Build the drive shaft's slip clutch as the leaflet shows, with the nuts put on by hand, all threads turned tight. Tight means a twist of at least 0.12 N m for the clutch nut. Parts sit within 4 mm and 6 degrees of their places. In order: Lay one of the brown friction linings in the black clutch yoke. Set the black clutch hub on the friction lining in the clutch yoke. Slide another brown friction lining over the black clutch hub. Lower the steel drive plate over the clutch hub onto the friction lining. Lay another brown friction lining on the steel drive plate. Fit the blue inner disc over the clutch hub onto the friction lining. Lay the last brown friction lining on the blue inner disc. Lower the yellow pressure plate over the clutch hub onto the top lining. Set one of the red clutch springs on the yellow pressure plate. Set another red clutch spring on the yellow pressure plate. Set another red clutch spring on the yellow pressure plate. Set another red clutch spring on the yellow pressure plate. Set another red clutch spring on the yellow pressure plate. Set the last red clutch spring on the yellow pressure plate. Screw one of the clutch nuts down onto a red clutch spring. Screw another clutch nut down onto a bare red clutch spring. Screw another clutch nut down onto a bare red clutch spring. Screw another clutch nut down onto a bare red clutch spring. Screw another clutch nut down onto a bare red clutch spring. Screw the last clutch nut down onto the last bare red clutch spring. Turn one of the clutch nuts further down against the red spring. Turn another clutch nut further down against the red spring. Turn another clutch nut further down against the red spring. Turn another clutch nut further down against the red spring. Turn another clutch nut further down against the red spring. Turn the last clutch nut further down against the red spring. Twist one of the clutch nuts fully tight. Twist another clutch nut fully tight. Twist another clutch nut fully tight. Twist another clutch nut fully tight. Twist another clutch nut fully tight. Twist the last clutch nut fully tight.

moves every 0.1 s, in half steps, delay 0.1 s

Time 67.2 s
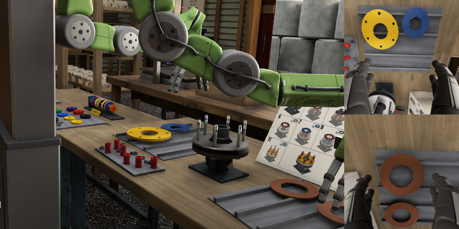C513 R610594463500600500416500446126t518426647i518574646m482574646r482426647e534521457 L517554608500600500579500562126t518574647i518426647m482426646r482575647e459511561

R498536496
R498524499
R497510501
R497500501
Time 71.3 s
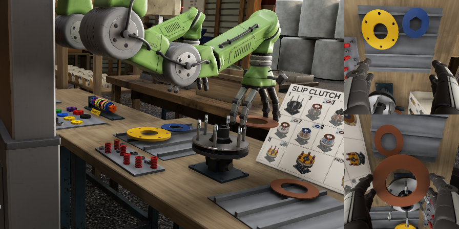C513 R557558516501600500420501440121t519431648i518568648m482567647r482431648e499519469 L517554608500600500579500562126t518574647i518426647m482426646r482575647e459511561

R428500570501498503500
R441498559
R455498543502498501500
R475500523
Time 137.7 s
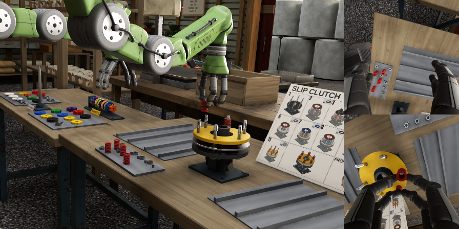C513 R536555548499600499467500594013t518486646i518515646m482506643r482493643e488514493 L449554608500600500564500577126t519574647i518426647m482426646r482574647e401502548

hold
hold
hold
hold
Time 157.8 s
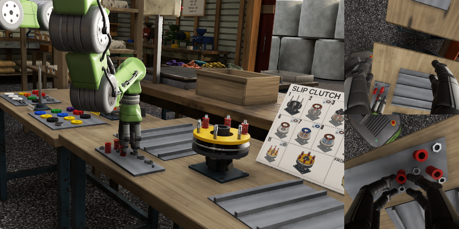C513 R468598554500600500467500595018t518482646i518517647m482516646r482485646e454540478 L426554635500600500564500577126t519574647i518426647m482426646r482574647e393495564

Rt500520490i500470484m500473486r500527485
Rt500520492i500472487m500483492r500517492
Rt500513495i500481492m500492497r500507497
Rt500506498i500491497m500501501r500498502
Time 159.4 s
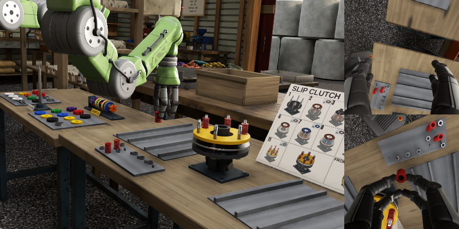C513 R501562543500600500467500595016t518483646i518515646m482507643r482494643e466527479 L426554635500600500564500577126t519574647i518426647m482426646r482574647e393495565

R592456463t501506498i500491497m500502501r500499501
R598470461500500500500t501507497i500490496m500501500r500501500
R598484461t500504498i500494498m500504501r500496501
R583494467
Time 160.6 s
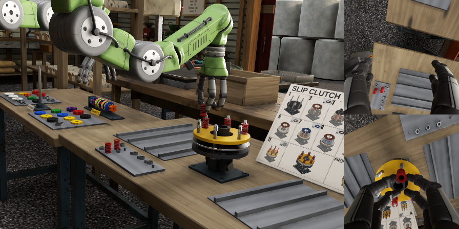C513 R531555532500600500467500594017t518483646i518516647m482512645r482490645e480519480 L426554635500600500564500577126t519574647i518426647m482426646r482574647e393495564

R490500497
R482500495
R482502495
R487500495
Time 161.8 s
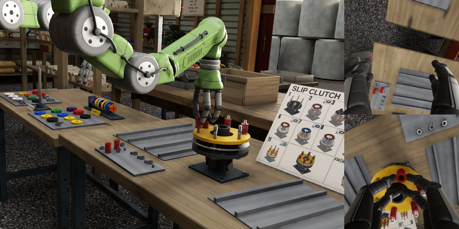C513 R528566531500600500467500594017t518483646i518516647m482512645r482490645e477527478 L426554635500600500564500577126t519574647i518426647m482426646r482574647e393495564

R498514499
hold
hold
hold
hold
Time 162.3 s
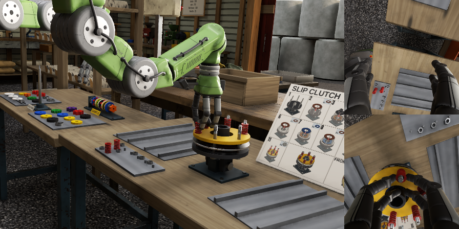C513 R528568531500600500467500594017t518483646i518516647m482512645r482490645e476528478 L426554635500600500564500577126t519574647i518426647m482426646r482574647e394495564

hold
Rt500502499i500497499 L481498505500496500500
Rt500501500i500499500 L461498512500494500500
R499496497t500499500i500501500m500501500r500499500 L441498519501490498500
R498488496t500498500i500502500m500502500r500498500 L433498521501488498500
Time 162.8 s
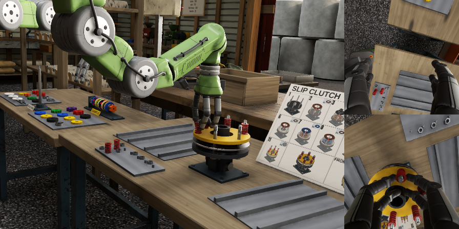C513 R528568531500600500467500594019t518482647i518517647m482512645r482490645e476528478 L419554638500600500561500579126t519574647i518426647m482426646r482574647e390495566

R497466498t500497500i500503500m500503500r500497500 L440498521500490500500
R492446502t500497500i500503500m500504500r500496500 L455498514499492502500
R469446519t500494500i500507500m500509501r500489501 L476498505
R439458534t500496500m500509502r500489502 L493498501
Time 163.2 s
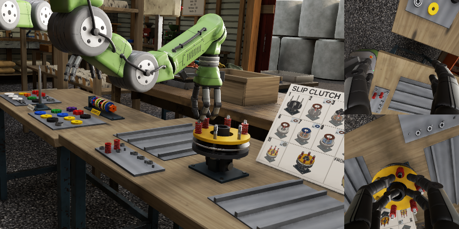C513 R525559533500600500467500595026t518478647i518520647m482517645r482485645e476524479 L409554641500600499556500583126t519574647i518426647m482426646r482574647e386495568

R420480544t500497500r500491502
R410502550m500504501r500495501
R408520553m500502500r500497500
R410532553m500502500
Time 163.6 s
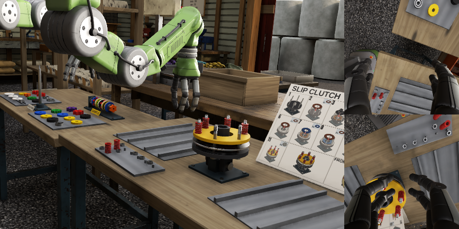C513 R506559544500600500467500594034t518475647i518525647m482524647r482476647e469524482 L409554641500600500556500583126t519574647i518426647m482426646r482574647e386495568

R415542548
R419548546
R419550546
R419550546
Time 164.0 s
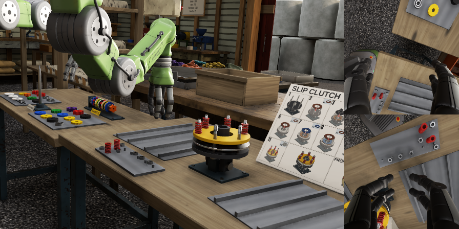C513 R488569554500600499467501595034t518475647i518525647m482525647r482475646e462531486 L409554642500600500556500583126t519574647i518426647m482426646r482574647e386495568

R420550544
R419550546
R419550546
R424550544
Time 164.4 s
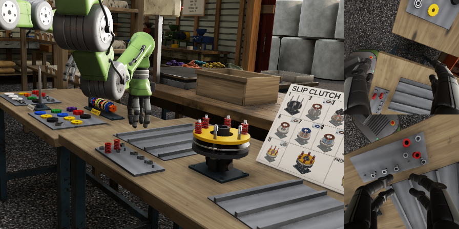C513 R470581565500600499467501595034t518475647i518525647m482525647r482475646e456533490 L409554642500600500556500583126t519574647i518426647m482426646r482574647e386495568

R439546534
R459540523
R481522510
R496506500
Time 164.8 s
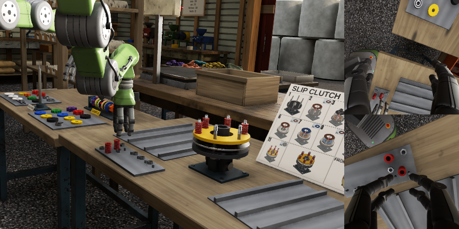C513 R460589571500600499467501595034t518475647i518525647m482525647r482475646e453532494 L409554642500600500556500583126t519574647i518426647m482426646r482574647e386495568

hold
hold
hold
Re501478505
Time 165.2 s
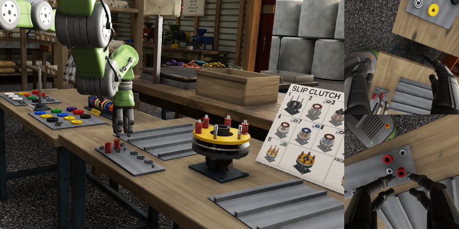C513 R460589571500600500467500595034t518475647i518525647m482525647r482475646e453533493 L409554642500600500556500583126t519574647i518426647m482426646r482574647e386495568

hold
hold
R502518497
R502538497
R502540497
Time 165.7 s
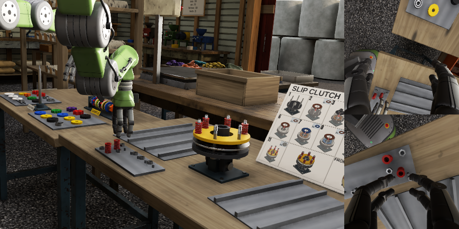C513 R460592570500600500467500594034t518475647i518525647m482525647r482475646e453533493 L409554642500600500556500583126t519574647i518426647m482426646r482574647e386495568

R502532497501500498500
R500516496
R500504496
hold
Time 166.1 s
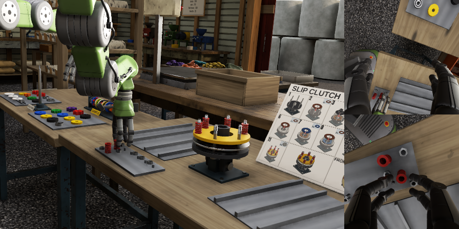C513 R460598570501600500467500594034t518475647i518525647m482525647r482475646e453533493 L409554642500600500556500583126t519574647i518426647m482426646r482574647e386495568

hold
Rt500505500i500494500m500495500r500505500
hold
Rt500505500i500494500m500495500
Rt500505500i500495500m500495500r500505500
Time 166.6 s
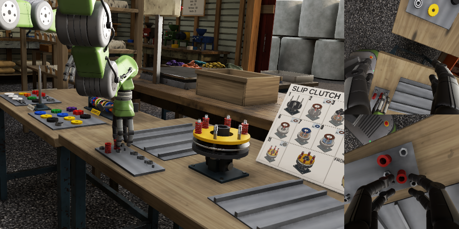C513 R461598570501600500467500594025t518479647i518520647m482521647r482479646e453533493 L409554642500600500556500583126t519574647i518426647m482426646r482574647e386495568

Rt500502500i500499500m500498500r500502500
Rt500508497i500487495m500488496r500512496
Rt500516493i500475489m500476490r500523490
Rt500521490i500469484m500471485r500529485
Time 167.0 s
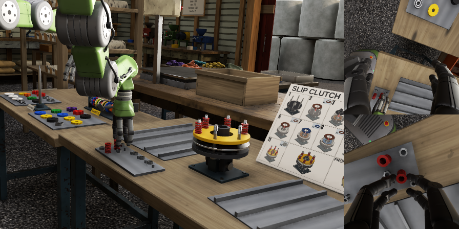C513 R460598570501600500467500594017t518483646i518516646m482514645r482486645e453533493 L409554642500600500556500583126t519574647i518426647m482426646r482574647e386495568

Rt500519492i500473487m500482491r500519491
Rt500517493i500476489m500488494r500512494
Rt500515494i500479491m500491496r500509496
Rt500513496i500482493m500493498r500507498
Rt500511496i500484494m500495499r500505499
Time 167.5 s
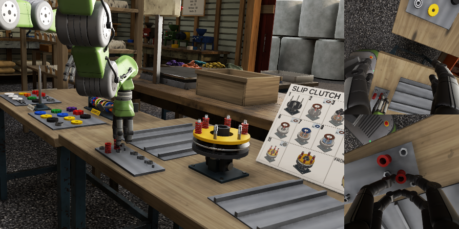C513 R460598570501600500467500594015t518484646i518515646m482506642r482494642e453533493 L409554642500600500556500583126t519574647i518426647m482426646r482574647e386495568

R501484498t500510496i500485495m500497499r500503499
R502458497t500510496i500486494
R518438489i500486495
R542428475m500497499r500503499
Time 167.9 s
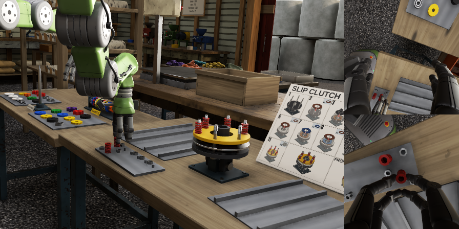C513 R461592570501600500467500594016t518484646i518516646m482506643r482494643e453533492 L409554642500600499556500583126t519574647i518426647m482426646r482574647e386495568

R563430462t500509497
R575438457i500486495m500498499r500502499
R580444456
R583444455
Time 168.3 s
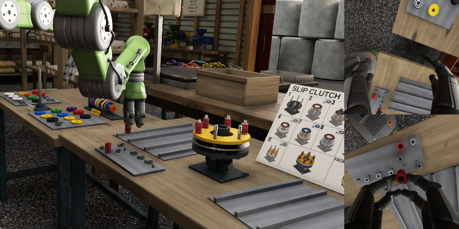C513 R475578563500600501467499594016t518484646i518516646m482507643r482493643e458533488 L409554642500600499556500583126t519574647i518426647m482426646r482574647e386495568

R583444455
R583446455
R583446455
R583446455
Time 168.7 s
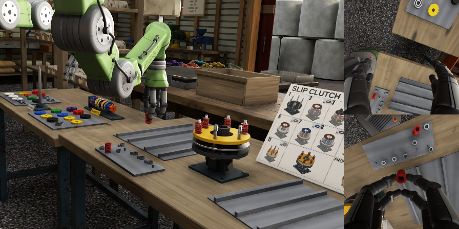C513 R492566554500600501467499594016t518484647i518515646m482507643r482493643e465530486 L409554642500600499556500583126t519574647i518426647m482426646r482574647e386495568

R585448452
R586456450
R589468449
R590480450
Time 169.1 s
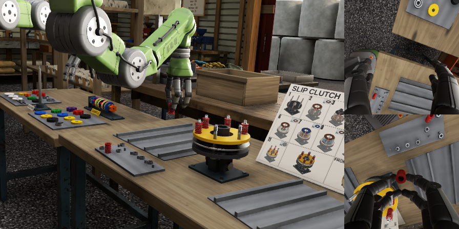C513 R511556545500600501467499594016t518484647i518515646m482507643r482493643e473522484 L409554641500600499556500583126t519574647i518426647m482426646r482574647e386495568

R592490451
R593496449498500499500
R594498448
R591498448
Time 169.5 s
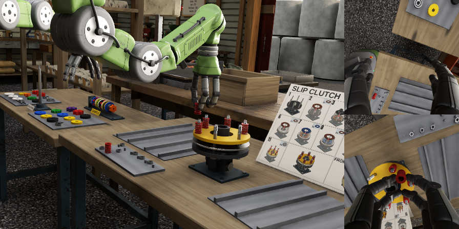C513 R532555535500600500467500594016t518484647i518515646m482507643r482493643e482519482 L409554642500600500556500583126t519574647i518426647m482426646r482574647e386495568

R591498448
R591496448
R582498452
R566498461
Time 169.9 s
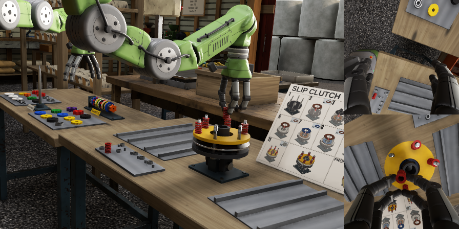C513 R552555524500600500467500594016t518484647i518515646m482507643r482493643e494516481 L409554641500600500556500583126t519574647i518426647m482426646r482574647e386495568

R542498475500500500500t500510496i500487495
R515496490
R499496497
hold
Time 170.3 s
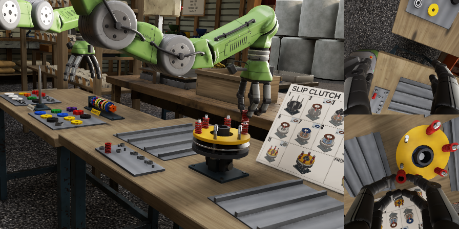C513 R560555520499600500467500594016t518484646i518516646m482507643r482493643e498514480 L409554641500600500556500583126t519574647i518426647m482426646r482574647e386495568

hold
hold
hold
hold
hold
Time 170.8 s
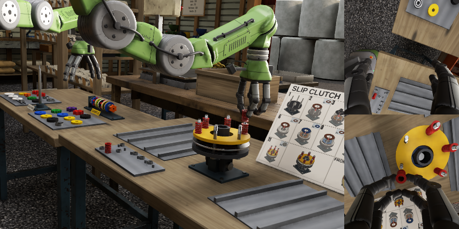C513 R560555520500600500467500594016t518484646i518516646m482507643r482493643e497515480 L409554641500600500556500583126t519574647i518426647m482426646r482574647e386495568

Re491462495
Re490462497
Re490462497
R497498498
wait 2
R490498497
R482500495
R483500493
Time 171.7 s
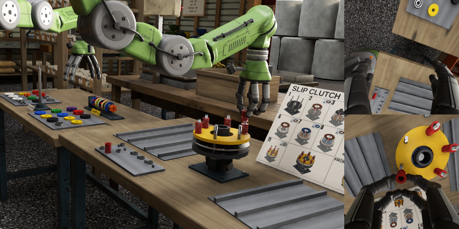C513 R559555520500600500467500594016t518484646i518516646m482507643r482493643e496515480 L409554641500600500556500583126t519574647i518426647m482426646r482574647e386495568

R485502494
R490504497
R497508498
R499514497
